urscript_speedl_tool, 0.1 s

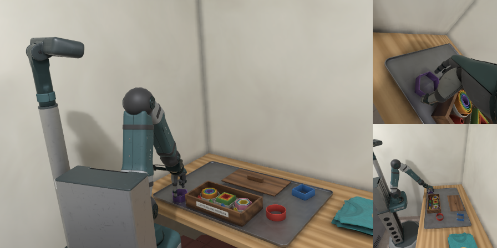R -91 731 1417, -6 100 2, 37 0 93, 49, tips 15 3 124, 15 91 125, 7 43 74. Camera 780, -2 29 96, 100 8 0

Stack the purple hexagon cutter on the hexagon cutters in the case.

speedl(in_tool([-0.002, 0.000, 0.041, 0.00, 0.00, 0.00]), a=5)
rq_move(121)
set_thumb([0.000, 0.000, 0.000])
set_index([0.000, 0.000, 0.000])
set_middle([0.000, 0.000, 0.000])
